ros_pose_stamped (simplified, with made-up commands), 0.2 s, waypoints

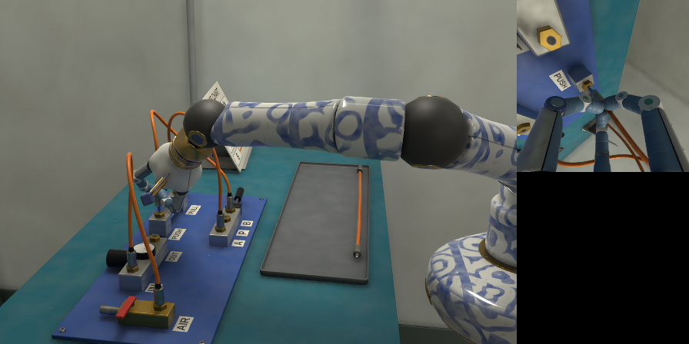R 726 25 96, 52 -52 -68, 51 -45 73, 2, tips 0 -7 130, 9 3 134, -10 4 134. Base. Camera 385 995 497, 15 -93 -34, -99 -15 0
pose: {position: {x: 0.7257, y: 0.0253, z: 0.0963}, orientation: {x: 0.838, y: 0.369, z: 0.148, w: 0.373}}
gripper: {position: 0.0022}
thumb: {thumb_x: 0.0000, thumb_y: -0.0069, thumb_z: 0.1303}
index: {index_x: 0.0093, index_y: 0.0033, index_z: 0.1336}
middle: {middle_x: -0.0098, middle_y: 0.0038, middle_z: 0.1335}
base: {forward: 0.0000, left: 0.0000, turn_left: 0.000}

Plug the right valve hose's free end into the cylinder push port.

pose: {position: {x: 0.7268, y: 0.0221, z: 0.0939}, orientation: {x: 0.842, y: 0.365, z: 0.156, w: 0.364}}
gripper: {position: 0.0000}
thumb: {thumb_x: 0.0000, thumb_y: -0.0054, thumb_z: 0.1299}
index: {index_x: 0.0004, index_y: 0.0001, index_z: 0.1274}
middle: {middle_x: -0.0022, middle_y: 0.0011, middle_z: 0.1281}
